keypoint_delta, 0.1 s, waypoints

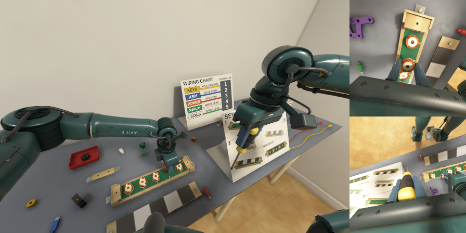R 208 253 244, -1 100 1, -93 -1 -36, 29. L -29 457 291, 0 100 0, 42 0 -91, 34. Base. Head -8 34. Camera 518, 0 56 83, 100 0 0

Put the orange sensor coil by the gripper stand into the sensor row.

R500500500472500490526500511 L499533499488500532516500471 B500500500 E500500
